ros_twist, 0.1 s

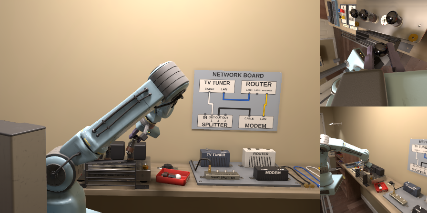R 488 22 211, -1 68 -73, 73 -50 -47, 28. Base. Camera -660 -702 546, 88 46 -15, 47 -88 3

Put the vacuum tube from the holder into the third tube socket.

twist: {linear: {x: 0.022, y: 0.134, z: -0.020}, angular: {x: 0.09, y: -0.73, z: 1.13}}
gripper: {position: 0.000}
cmd_vel: {linear: {x: 0.000, y: 0.000}, angular: {z: 0.00}}
